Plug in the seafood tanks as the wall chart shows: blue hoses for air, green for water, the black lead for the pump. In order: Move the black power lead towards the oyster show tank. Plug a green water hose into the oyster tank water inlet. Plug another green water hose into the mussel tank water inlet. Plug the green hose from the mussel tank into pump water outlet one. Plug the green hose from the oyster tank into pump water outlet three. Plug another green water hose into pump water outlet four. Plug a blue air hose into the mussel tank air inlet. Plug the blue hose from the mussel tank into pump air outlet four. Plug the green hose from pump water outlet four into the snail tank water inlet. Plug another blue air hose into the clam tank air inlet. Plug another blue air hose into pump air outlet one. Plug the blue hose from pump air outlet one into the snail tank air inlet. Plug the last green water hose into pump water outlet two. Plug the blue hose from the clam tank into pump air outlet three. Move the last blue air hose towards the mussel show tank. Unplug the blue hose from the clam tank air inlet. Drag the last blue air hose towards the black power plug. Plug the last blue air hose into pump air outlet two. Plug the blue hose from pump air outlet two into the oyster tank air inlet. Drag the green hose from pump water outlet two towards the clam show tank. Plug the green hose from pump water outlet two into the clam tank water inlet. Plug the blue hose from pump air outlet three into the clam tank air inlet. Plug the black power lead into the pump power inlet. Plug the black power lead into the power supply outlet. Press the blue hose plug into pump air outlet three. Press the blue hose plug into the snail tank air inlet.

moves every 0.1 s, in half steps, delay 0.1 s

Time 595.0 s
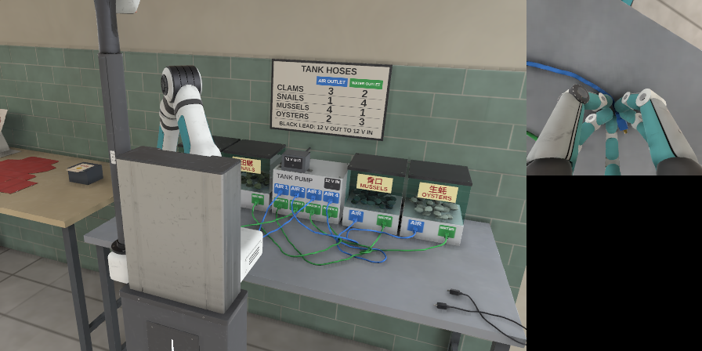C520 R415687599500600499436500577017t500482642i512498639m511511641r487510640l491497637e445542547

Rt500509496i493501497r510494495l503502499
Ri493501497m491492494
Rt500509496i493501497l502502500
Rm493491494
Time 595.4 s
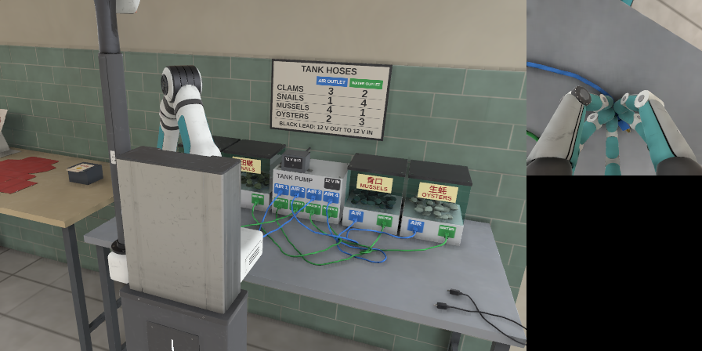C520 R415687599500600499436500577013t500484642i510498639m509511641r490508640l494496636e445542547

Rt500507498i496500499m495493496r507497497l499502502
Rt500506498i497500499r506498498
Rt500507497i496501498m495492495r507496497l500502500
Rt500508496i494501497m493490494r508494496l502502499
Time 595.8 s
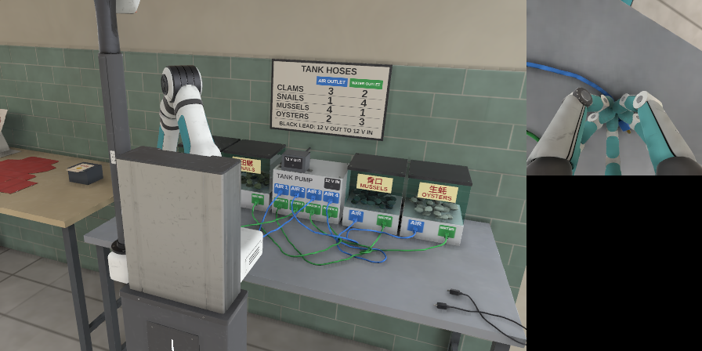C520 R415687599500600500436500577011t500485643i509498639m508511642r491508640l495497637e445542547

Rt500509496i493502496m492489493r508493495l503503499
Rt500510495i492502495
Rm492489492r509493494l503503498
Rt500511494i492502495l504503497
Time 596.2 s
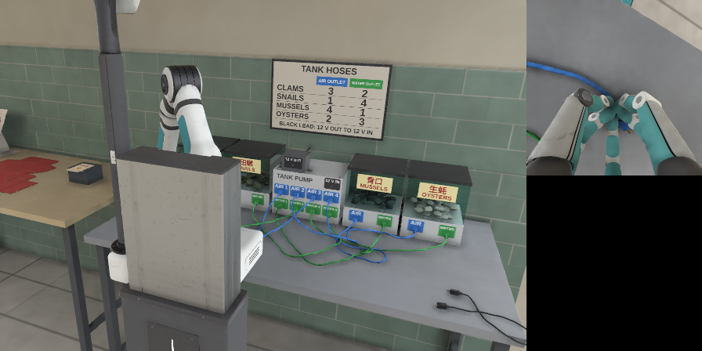C520 R415687599500600500436500577010t500485643i508498640m507510642r491507641l496497638e445542547

Rt500510495i492502496l503503498
R500500497t500503498i500500499m497495497r504499498l496501502
R500496497t500492502i512496505m505507502r496510503l483497507
Rt500484503i520493506m510514504r491517505l476494508
Rt500483503i519494506m510515504r491517505l478494508
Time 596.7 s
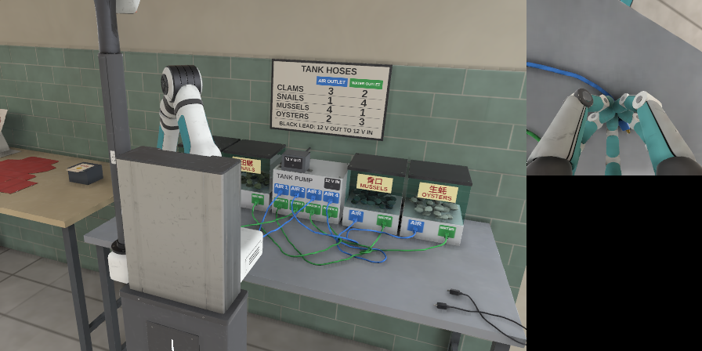C520 R415686599500600500436500577013t500484644i511496641m509511643r490509642l493496639e445541546

Rt500484503m509514503r492515504
R503500497t500487503m505508501
Rt500489503m501501500r499502500
Rm499498500r501498500l499500500
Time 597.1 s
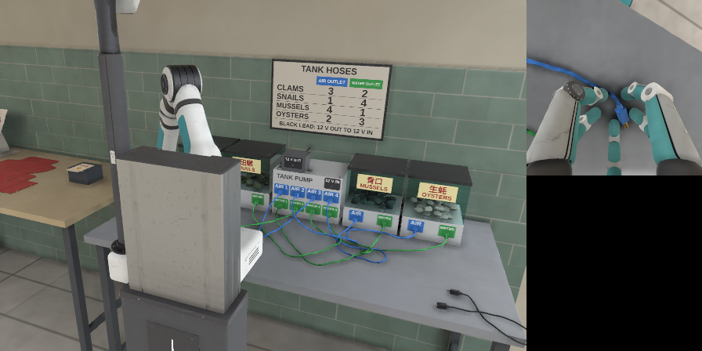C520 R415686599500600500436500577048t500470645i529491647m520527647r481527647l472490647e445541546

Rm498498500
R501502496500506500500
R496502499500522500500m499499500
R490504499500532500500
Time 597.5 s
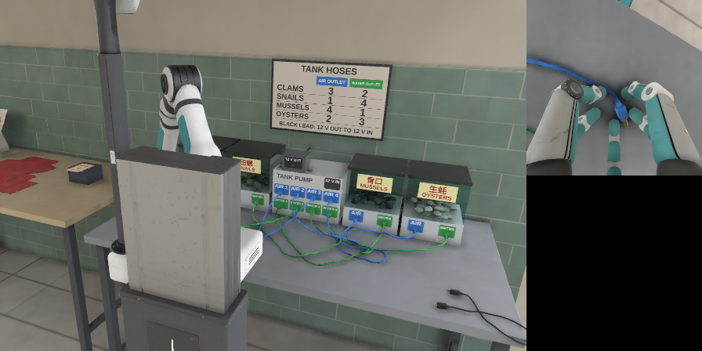C520 R415686599500600500437500578048t500467646i529490647m519526647r481525647l471490647e445541546

R491506498502524501500t500497502
Rt500499502
Rt500500502
R500508497t500501502
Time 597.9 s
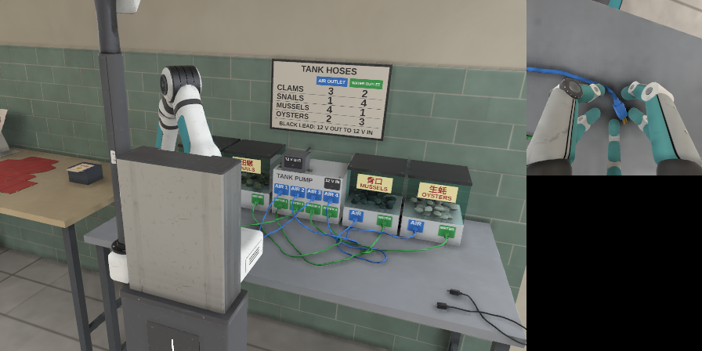C520 R414686599500600499450501586049t500464647i529491647m518525647r482525647l471490647e444542547

Rt500502501
hold
Rt500503499i498501500m498498500r502497500l503501500
Rt500503499i495502500m496495500r504495500l506502500
Rt500503499i491503500m495492500r506492500l509503500
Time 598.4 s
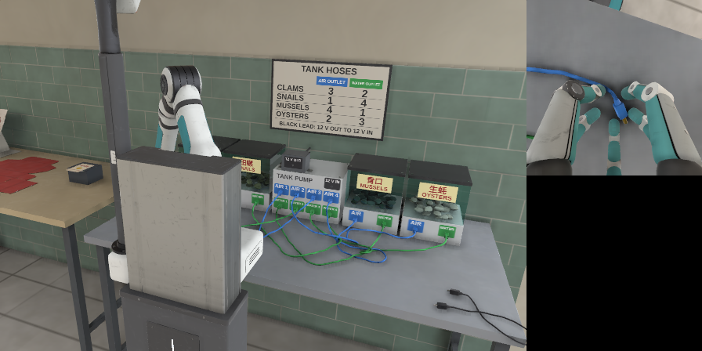C520 R414686599500600499449501586048t500465648i529491647m518525647r482525647l471491647e444542547

Ri490503500m494491500r507491500l510504500
Rt500502499i489503499m498497499r504495499l511504499
Ri492503500m500501499r500501499l506502500
Rl506502500
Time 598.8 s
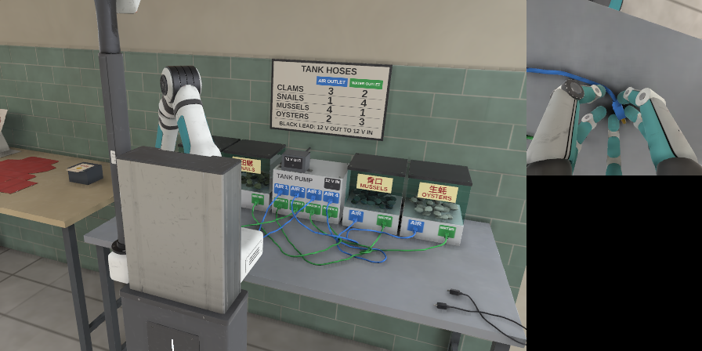C520 R414686599500600499449501586037t500466647i519494647m515518648r487517648l482494647e444542547

Rt500505499i495501497m494493497r506494497l505501497
Rt500511496i488503491m489485492r512486492l512504491
Rt500517493i481505486m485480487r516480486l518506486
Rt500517493i481506487m485482487r516483487
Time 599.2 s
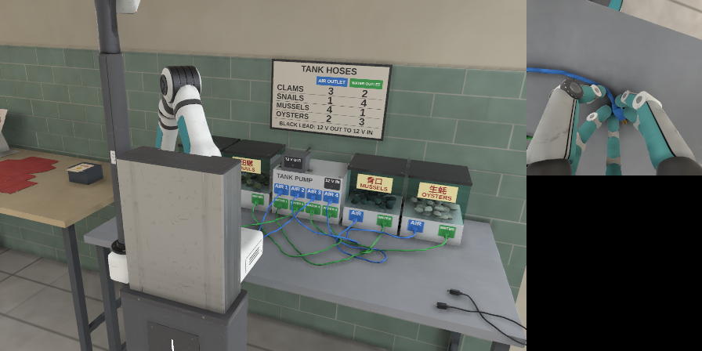C520 R414686599500600499450501586032t500467646i514496645m513516646r487513646l490497644e444542547

Ri483504489
Rt500510496l511506492
Ri484502490
hold
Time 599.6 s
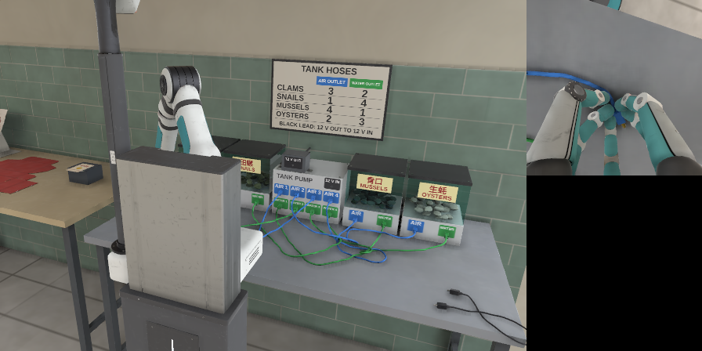C520 R413687599500600499450501587020t500476643i512499643m512511644r488505643l494495641e444542547

Rl511508492
Rt500508496i483503490
hold
hold
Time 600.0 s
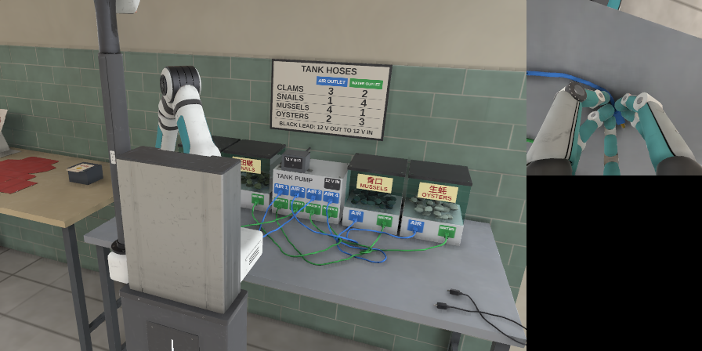C520 R413687599500600500450500587020t500476643i512499643m512511644r488505643l495495641e444542547

hold
R499486502
R496470505
R496464505t500504499i486502492m488488491r514493493l509507495
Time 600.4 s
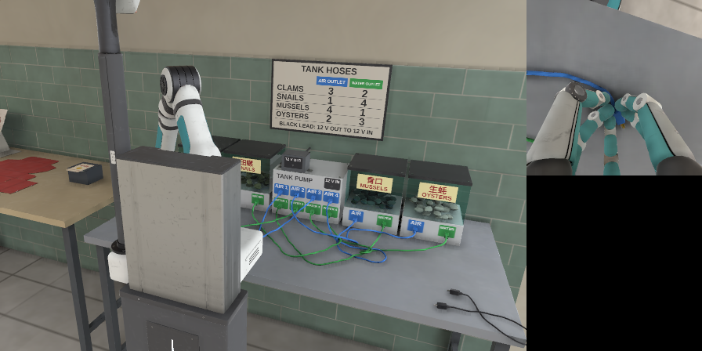C520 R413686599500600500450500587018t500478642i512499644m512512644r488505643l495494641e444542546

R497466503t500501501i489501494m490490493r512495495l506506497
R499478502t500501500i488501494l506506496
Rt500502499i487502493m489489492l507507495
Rt500503499i486502493m488489492r513494493
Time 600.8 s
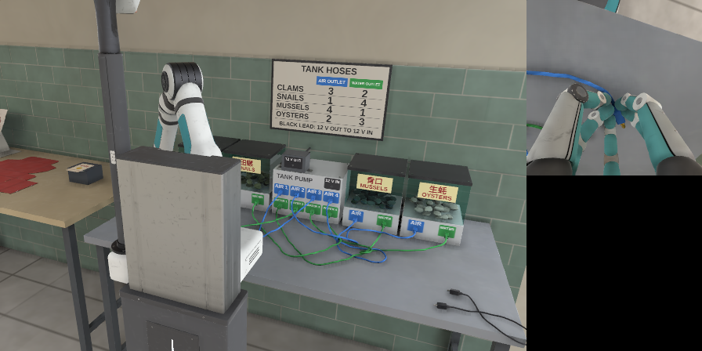C520 R412680600499600500450500587018t500479643i512499644m512512645r488505644l495494642e446539543

hold
Rl508507495
R501498498t500503499i486502492m488488492
R499496504r514493493
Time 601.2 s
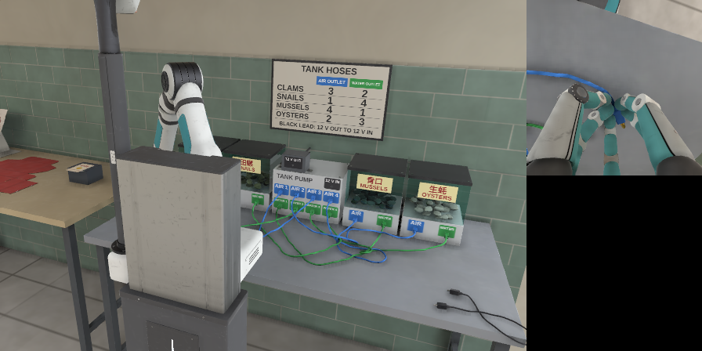C520 R412680600499600500450500587018t500479643i512499645m512511646r488505644l495494643e446539543

R496492515t500503499l509507494
R488488529i485502492m487488491
R480482549t500504499l509508494
R473478563t500504498i485503491m487488490r514493492
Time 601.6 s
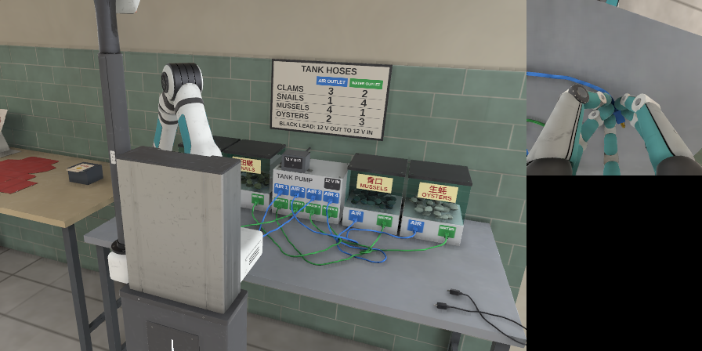C520 R411678604499600500450500587017t500479644i512498645m512511646r488504645l495494643e446540545

R471474569t500505498i484503491m487487490r514492492l510508493
R471474572
R475478573
R478484573r515492492
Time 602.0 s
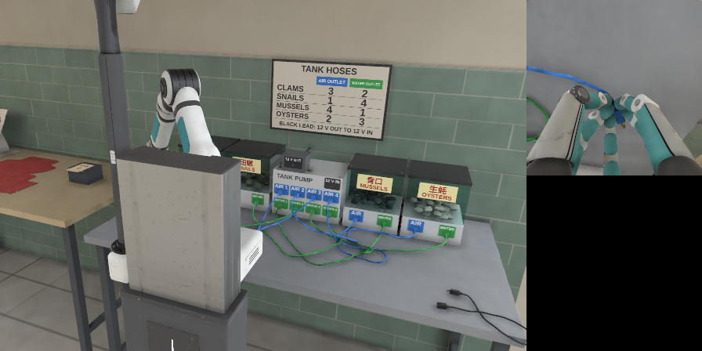C520 R405673619500600500450500587016t500481643i512498646m512511647r488504645l495494644e443545551

R482488571
R483492570503502500500
R485492568507502498500r515492491
R485492568510508498500i484503490m486487490l511509493
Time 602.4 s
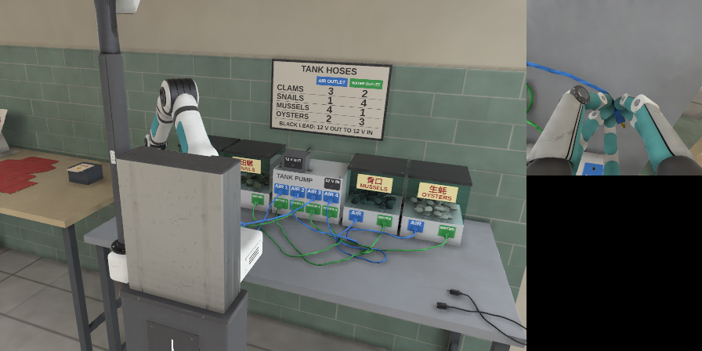C520 R401671636500600500451500587016t500481643i512498646m512511647r488504645l495494644e440553559

R488492568513516497500
R493496565513524497500t500504498
R501500558513530497500t500506498i481504489m485485488r516490490l513509491
R514506551513532500500t500504498i483504490m486486489r515491491l511509492
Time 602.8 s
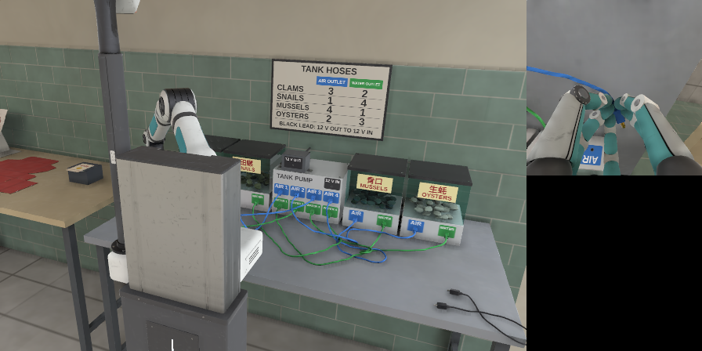C520 R398670651503600507460495592016t500481643i512498646m512511647r488504645l496494644e438561565

R528512544513530500500
R536516538513530500500t500504498
R537518534512528502500
R538520529512526502500
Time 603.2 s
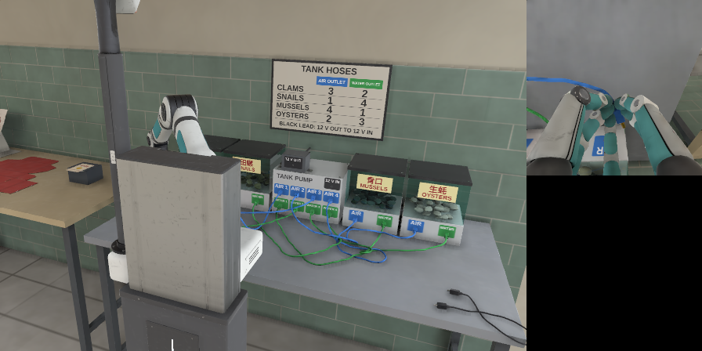C520 R403673662506599514483487598015t500482643i511498646m512511647r488504646l495494645e439566569

R538522526510524501500
R533522523510520501500
R532520521509514502500
R528516516506508500500
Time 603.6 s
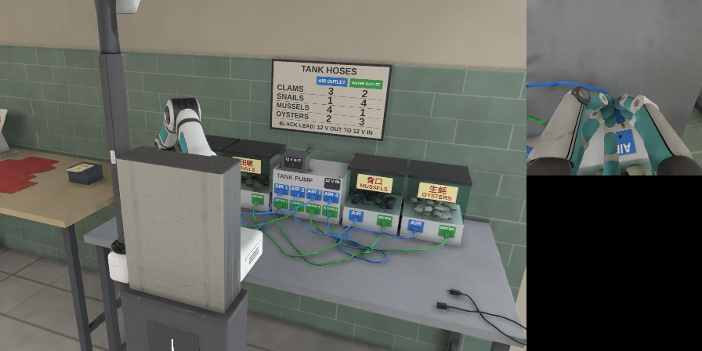C520 R411678669508598520501479598015t500482643i511498646m512511647r488504646l495494645e441569572

R521510510
R510504503
R504500501
hold
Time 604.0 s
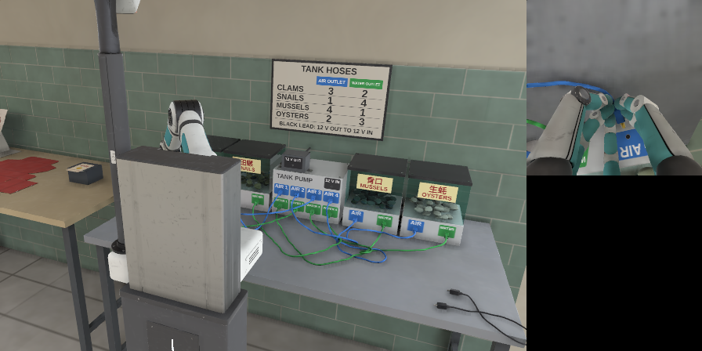C520 R415681671509597522504477597015t500482643i511498646m512511647r488504646l495494645e442570574

hold
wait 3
R501496496
hold
hold
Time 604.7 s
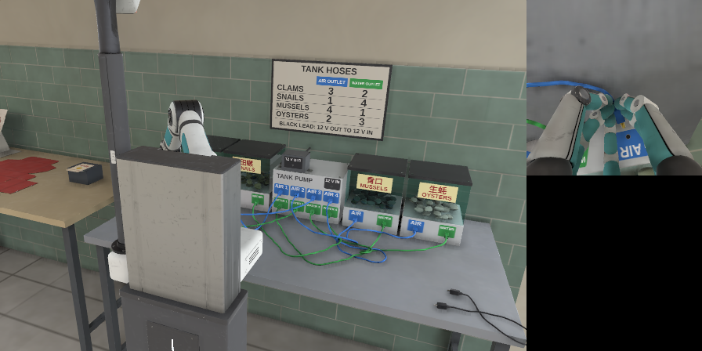C520 R416681671509597522504477597015t500482643i511498646m512511647r488504646l495494645e442570574

hold
R507492519502502501500
R513488537504504501500
R514492533503504503500
R509498521502502501500
